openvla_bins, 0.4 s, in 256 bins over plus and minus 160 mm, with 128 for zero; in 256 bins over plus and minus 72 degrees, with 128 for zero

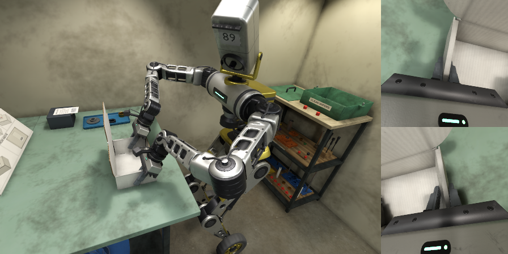R -284 83 904, -55 80 23, -38 -48 79, 21. L -207 207 739, -59 78 23, -37 -51 78, 9. Base. Camera 599, 7 -85 -52

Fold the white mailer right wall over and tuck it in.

128 126 126 128 128 128 0 128 128 128 128 127 128 0 128 128 128
